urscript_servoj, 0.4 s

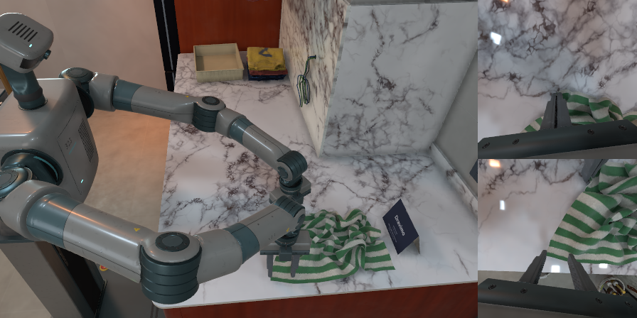R joints 99 34 -117 83 99 -68 -40, 693 -258 32, 2 0 -100, 100 -7 2, 54. L joints 80 -4 -85 47 74 -87 -9, 748 -58 14, 6 4 -100, 87 49 8, 2. Torso joints 735. Base. Camera 548 -807 959, 3 75 -66, 100 -5 -1
servoj([1.7239, 0.6016, -2.0493, 1.4573, 1.7307, -1.1875, -0.7061]) # right
rq_move(148) # right
servoj([1.3942, -0.0784, -1.4817, 0.8121, 1.2931, -1.5105, -0.1635]) # left
rq_move(251) # left
set_torso([0.735])
set_base([0.000, 0.000, 0.0000])

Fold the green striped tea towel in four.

servoj([1.7126, 0.6023, -2.0517, 1.4651, 1.7210, -1.1762, -0.6874]) # right
rq_move(137) # right
rq_move(249) # left
set_base([0.000, 0.000, -0.0001])
